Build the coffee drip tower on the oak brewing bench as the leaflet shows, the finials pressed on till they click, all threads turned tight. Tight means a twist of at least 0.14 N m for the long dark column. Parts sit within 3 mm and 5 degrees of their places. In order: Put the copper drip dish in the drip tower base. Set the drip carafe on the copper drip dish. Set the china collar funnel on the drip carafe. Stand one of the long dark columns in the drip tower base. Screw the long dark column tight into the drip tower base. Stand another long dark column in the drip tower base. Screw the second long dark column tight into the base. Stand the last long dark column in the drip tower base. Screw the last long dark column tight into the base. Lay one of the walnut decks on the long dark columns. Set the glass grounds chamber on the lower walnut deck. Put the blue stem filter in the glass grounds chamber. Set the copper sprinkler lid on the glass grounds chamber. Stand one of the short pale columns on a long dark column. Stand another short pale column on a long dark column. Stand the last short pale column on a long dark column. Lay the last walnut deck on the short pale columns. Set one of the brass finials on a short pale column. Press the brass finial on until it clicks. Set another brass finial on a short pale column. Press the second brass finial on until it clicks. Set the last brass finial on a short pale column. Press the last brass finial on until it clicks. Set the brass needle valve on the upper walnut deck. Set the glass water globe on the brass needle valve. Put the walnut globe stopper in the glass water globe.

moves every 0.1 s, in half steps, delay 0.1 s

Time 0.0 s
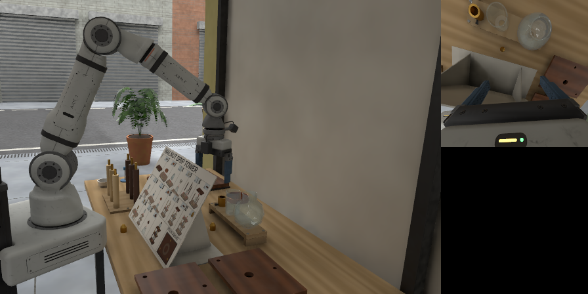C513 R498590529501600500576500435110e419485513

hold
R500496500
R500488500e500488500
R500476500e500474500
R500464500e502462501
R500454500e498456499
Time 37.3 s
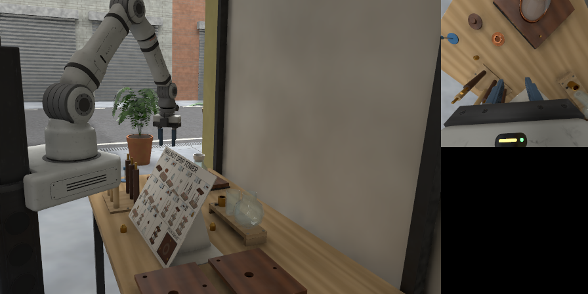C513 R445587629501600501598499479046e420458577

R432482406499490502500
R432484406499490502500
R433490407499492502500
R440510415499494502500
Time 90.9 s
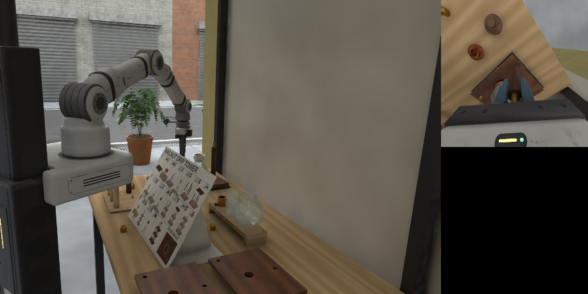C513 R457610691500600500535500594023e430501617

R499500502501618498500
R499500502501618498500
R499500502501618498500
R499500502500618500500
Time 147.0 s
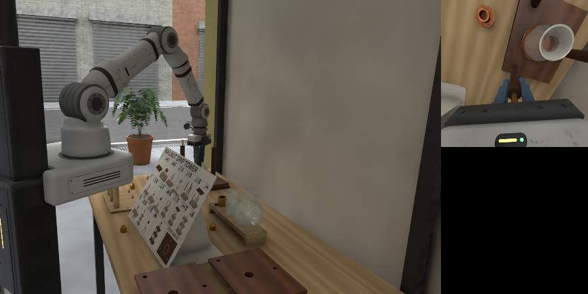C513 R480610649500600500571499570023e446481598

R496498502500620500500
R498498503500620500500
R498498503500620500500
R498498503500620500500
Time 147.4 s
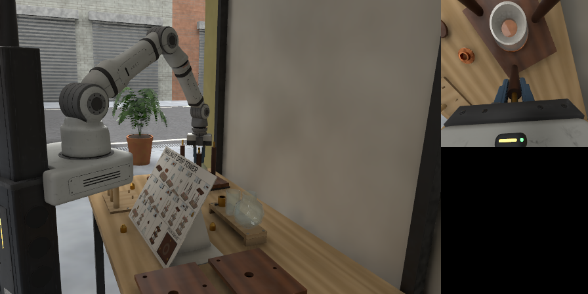C513 R480610649500600500600500495023e446481598

R498498503500620500500
R498498503500620500500
R498498503500620500500
R498498503500620500500
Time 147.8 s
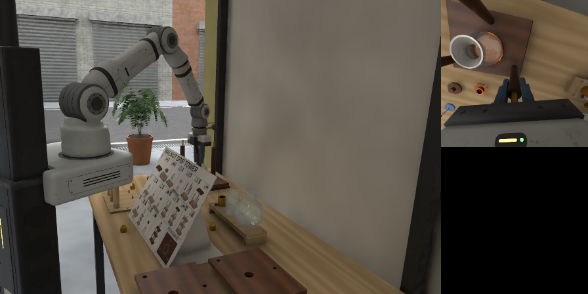C513 R480610649500600500554500416023e446481598

R499498502500620500500
R499498502500620500500
R499498502500620500500
R499498502500618500500
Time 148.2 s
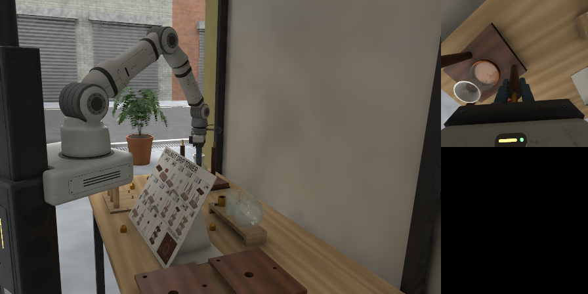C513 R480610649500600500484500401023e446481598

R499498502500618500500
R497498501500620500500
R497498501500620500500
R497498501500620500500
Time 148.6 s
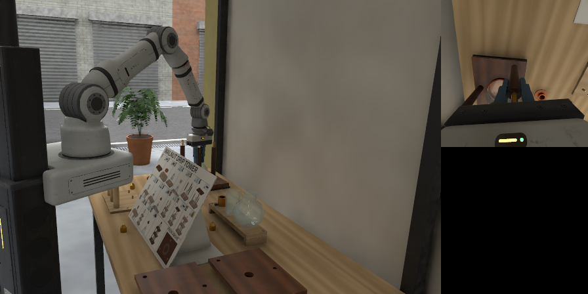C513 R480610649500600501411501455023e446481598

R497498501500620500500
R497498501500612500510
R497498501500572500508
R497498501500530500500
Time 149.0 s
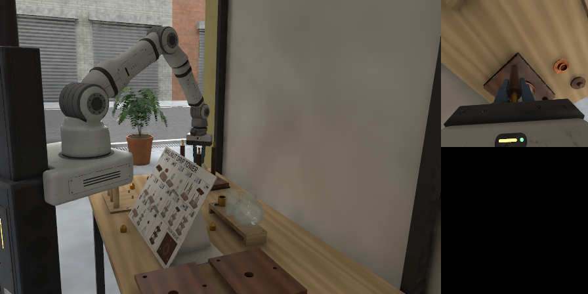C513 R480610649500600501405500532024e446481598

hold
R500498500500494500500
R500498500500454500500
R500498500500410500500
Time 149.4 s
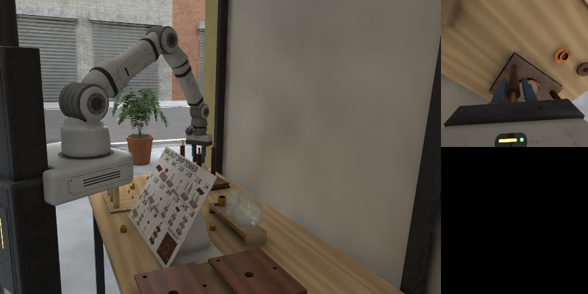C513 R480610649500600501407500536031e446481598

R500500500500386500500
R500500500500382500500
R500500500500382500500
R500500500498382499500
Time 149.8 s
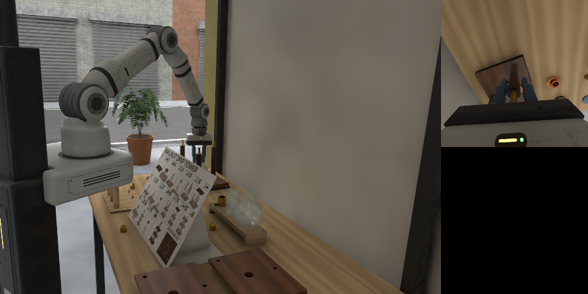C513 R480610649500600501406501466031e446481598

R500500500498382499500
R500500500500382500500
R501498498499382502500
R501498498499382502500
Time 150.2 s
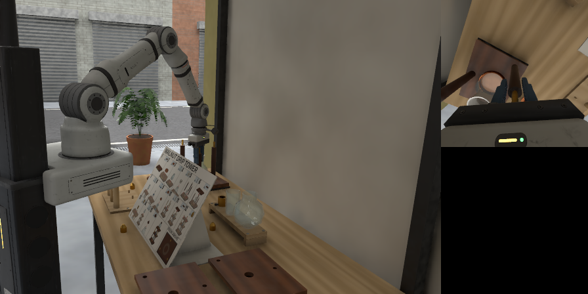C513 R480610650501600501472501404031e446481599

R500500500500382500500
R500500500500382500500
R498500499500382500500
R500498500500382500500
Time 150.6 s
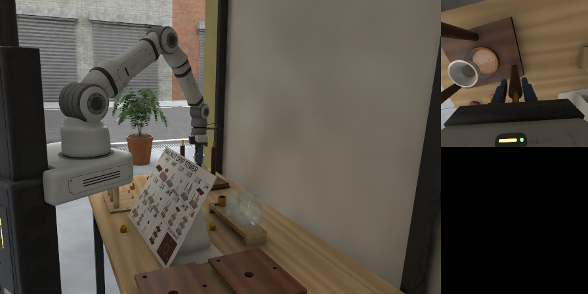C513 R480610649501600500553500415031e446481599

R500500500500382500500
R500500500500382500500
R498500499498382499500
R500498500498382499500
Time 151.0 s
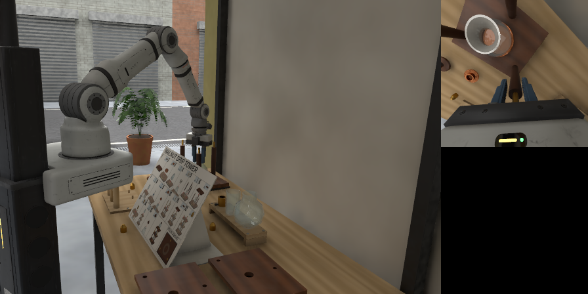C513 R480610649501600501596500472031e446481598

R500498500499382502500
R500500500499382502500
R500500500500382500500
R500500500500380500500
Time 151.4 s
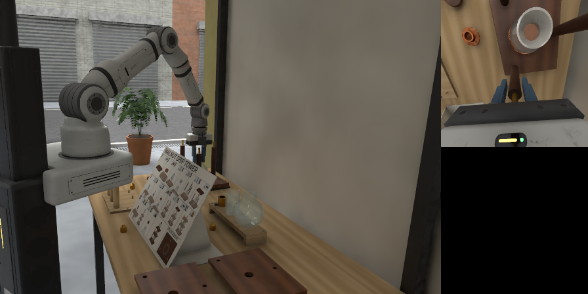C513 R480610649500600500585500553031e446481599

R500498500500382500500
R501500498500382500500
R500500500500382500500
R500500500500382500500
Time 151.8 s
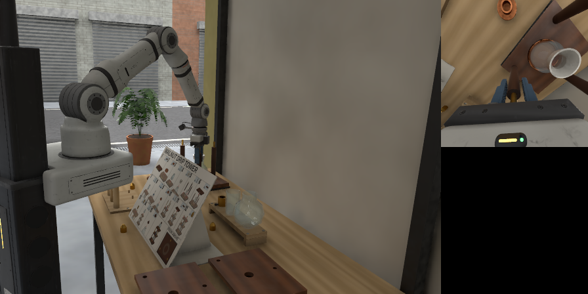C513 R480610649501600500518500598031e446481599

R500498500500382500500
R498498499500390500500
R498498499500428500500
R500500500500470500500
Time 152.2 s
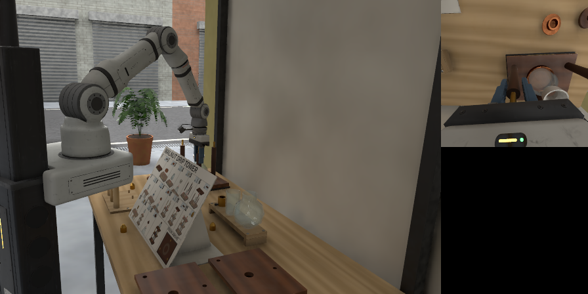C513 R480610649501600500434500575031e446481599

hold
hold
R500500500500502500486
hold
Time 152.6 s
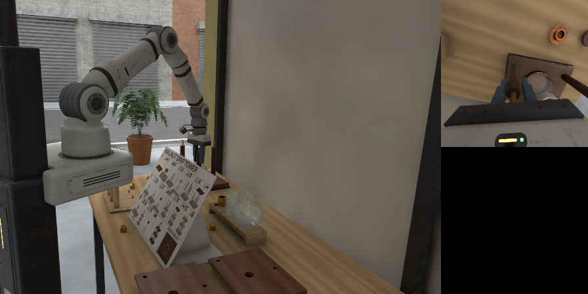C513 R480610649501600500430500571031e446481599

hold
hold
hold
hold
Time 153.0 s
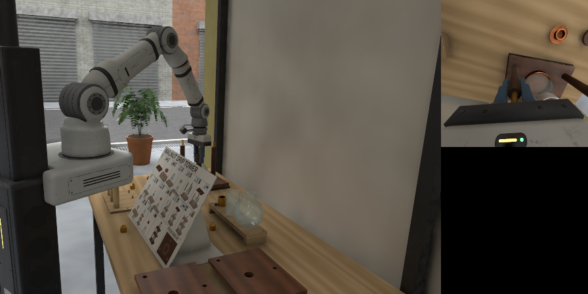C513 R480610649501600500430500572023e446481599

R496498502500508500500
R496498502500546500500
R496498502500588500500
R496498502500612500500
